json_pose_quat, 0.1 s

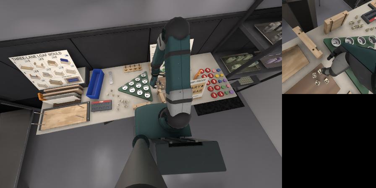R 396 -7 94, -1 -58 -82, -47 72 -51, 21, tips 15 22 125, 15 72 126, 6 43 74. Base. Head -3 68. Camera -3 170 893, 37 -2 -93, -5 -100 0
{"arm": {"position": [0.396, -0.007, 0.094], "rotation": [0.077, 0.228, -0.925, 0.293], "gripper": 0.021, "thumb": [0.015, 0.022, 0.125], "index": [0.015, 0.072, 0.126], "middle": [0.006, 0.043, 0.074]}, "base": [0.000, 0.000, 0.000], "head": [-0.046, 1.187]}

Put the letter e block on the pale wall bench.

{"arm": {"position": [0.412, -0.054, 0.096], "rotation": [0.091, 0.203, -0.934, 0.280], "thumb": [0.015, 0.022, 0.124], "middle": [0.006, 0.043, 0.075]}}
